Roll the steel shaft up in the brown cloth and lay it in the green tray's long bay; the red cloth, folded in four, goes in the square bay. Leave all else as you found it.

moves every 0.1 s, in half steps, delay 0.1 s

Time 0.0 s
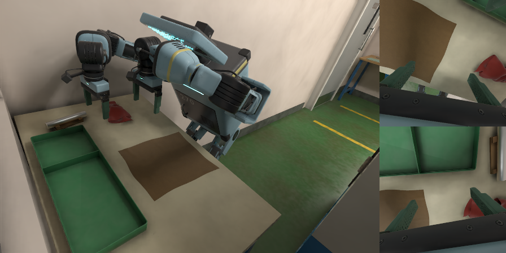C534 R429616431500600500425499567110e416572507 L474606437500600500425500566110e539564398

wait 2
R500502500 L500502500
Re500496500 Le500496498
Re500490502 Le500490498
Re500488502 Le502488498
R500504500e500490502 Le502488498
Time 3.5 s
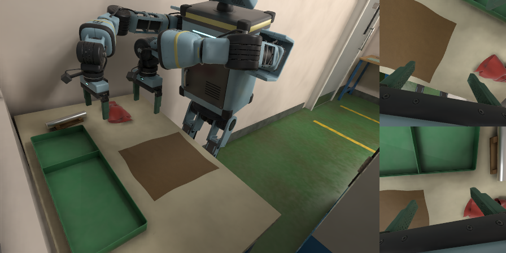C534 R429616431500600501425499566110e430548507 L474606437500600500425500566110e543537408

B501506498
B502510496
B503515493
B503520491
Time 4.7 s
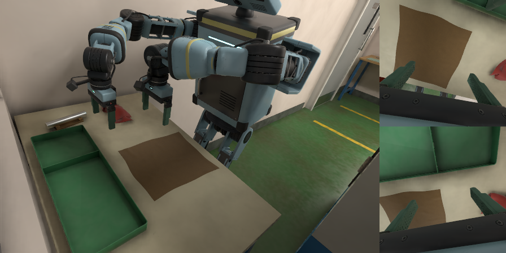C534 R441616417500600501432499573110e449547492 L486606418500600500431500573110e552537382

B506535485
B506533487
B505531487
B504528488
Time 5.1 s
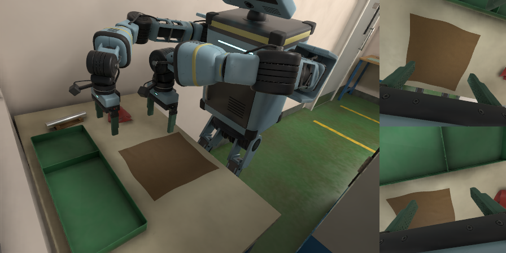C534 R445616410500600501435499576110e455547486 L490606409500600500434500575110e555537373

B504524490
B503520492
B503515493
B502510495
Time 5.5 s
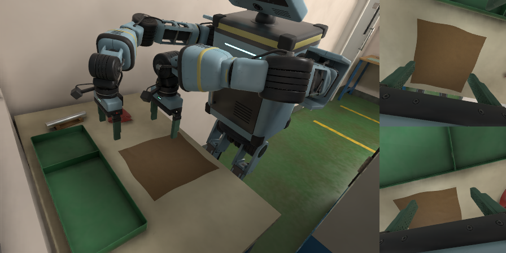C534 R449616405500600501437499578110e462547480 L494606403500600500437500577110e557537363

B501505498
hold
hold
hold
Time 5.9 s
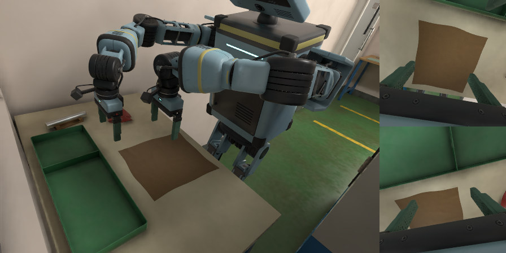C534 R449616405500600501437499578110e463547479 L494606402500600500437500578110e557537362

hold
hold
hold
R504500498498502498500
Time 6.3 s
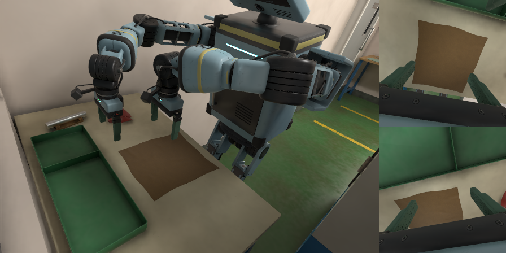C534 R449616404500600501437499578110e463547479 L494606402500600500437500578110e557537362

R508502494496506494500
R515504491493510490500
R519502485491512487500
R525500481487516483500e498502506
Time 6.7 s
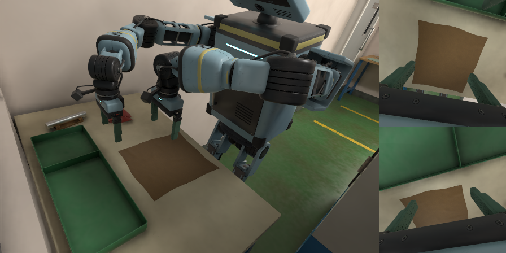C534 R451617403505600496442506581110e462548479 L494606402500600500437500578110e557537362

R531500478485522479500e496502508
R534498472484528473500e493508510
R538496468484530469500e493514510
R538486464482534465500e493512514
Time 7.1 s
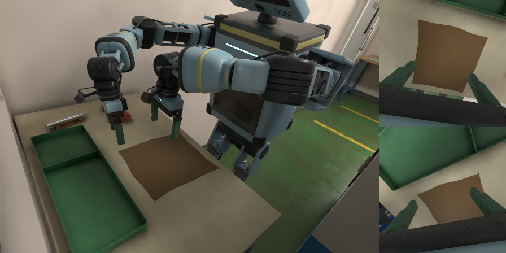C534 R458617397521596483460524589110e462550481 L494606402501600500437500578110e557537362

R538478460480540461500e493512516
R535474458483544455500e491516517
R531466456483548449500e491518519
R523458455483552445500e491520521
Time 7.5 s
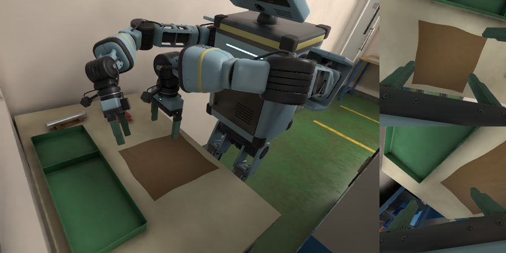C534 R466612388540583461500543590110e460552484 L494606402500600500437500578110e557537362

R513444453486554441500e493516524
R503442456488558433500e493520524
R488440459490560427500e490522525
R472432462490560425500e490520527
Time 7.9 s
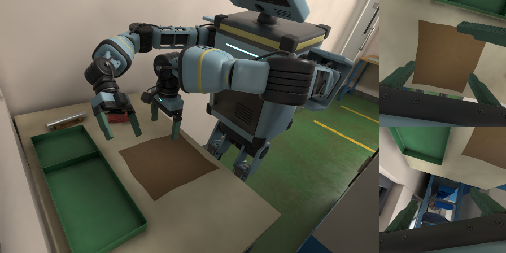C534 R468600378550555434557537574110e458557488 L494606402500600500437500578110e557537362

R456436467493560419500e492524526
R439438474495560414500e492524528
R423444483497560410500e494524530
R410458495500560406500e494524532
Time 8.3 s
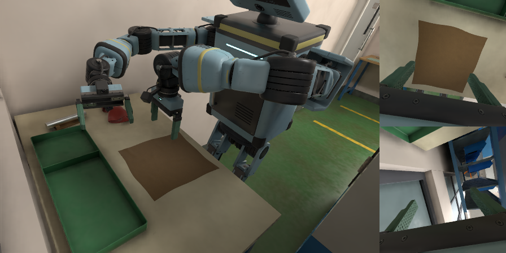C534 R457586372538523410593490536110e457561494 L494606402500600500437500578110e557537362

R399468506498558404500e494522532
R393486518498556400500e496524532
R390500525498554398500e496524532
R394514536498554398500e498522532
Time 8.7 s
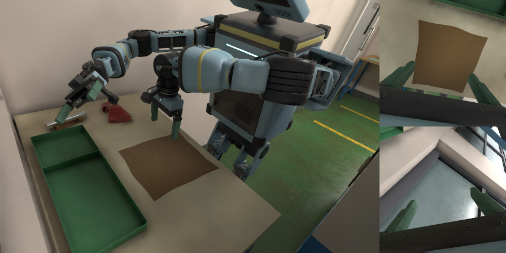C534 R435580374505506400567425499110e455565501 L494606402500600500437500578110e557537362

R399534546498552396500
R407544554496550396500
R416560561498550398500
R430568566498548400500
